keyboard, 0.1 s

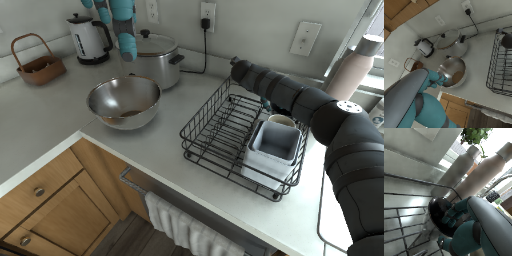R 283 404 512, 29 96 7, 93 -30 23, 24, tips 15 27 124, 24 66 125, 6 66 125, -10 40 66, -21 40 60. L -76 73 237, 0 100 0, 25 0 -97, 96, tips 15 12 123, 21 -106 124, 4 -106 125, -13 -107 122, -28 -104 102. Camera 512, 0 71 71, 100 0 0

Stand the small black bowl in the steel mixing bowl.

R> d2 f7
